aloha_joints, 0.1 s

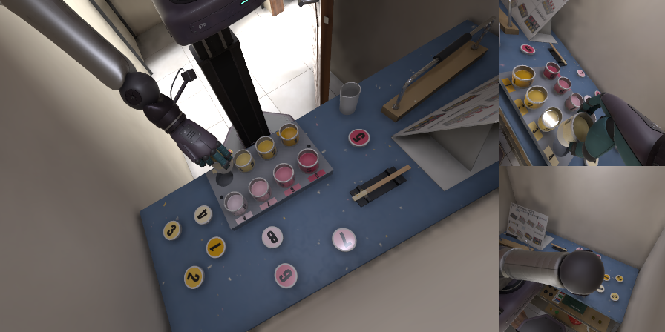R joints 87 65 44 124 38 -3 -127, 373 -160 159, 0 0 -100, 92 40 0, 47, tips 14 12 124, 24 74 125, 5 75 125, -10 43 56, -22 41 51. Torso joints 876. Base. Camera 733 -88 697, -47 -2 -88, 43 87 -25
[1.514, 1.135, 0.762, 2.159, 0.663, -0.045, -2.214, 0.49, 0.014, 0.012, 0.124, 0.024, 0.074, 0.125, 0.005, 0.075, 0.125, -0.010, 0.043, 0.056, -0.022, 0.041, 0.051, 0.876, 0.000, 0.000, 0.000]

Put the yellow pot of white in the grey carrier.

[1.521, 1.242, 0.714, 2.064, 0.608, -0.045, -2.236, 0.34, 0.016, 0.042, 0.118, 0.022, 0.057, 0.121, 0.005, 0.061, 0.121, -0.010, 0.043, 0.056, -0.021, 0.041, 0.052, 0.876, 0.000, 0.000, 0.000]
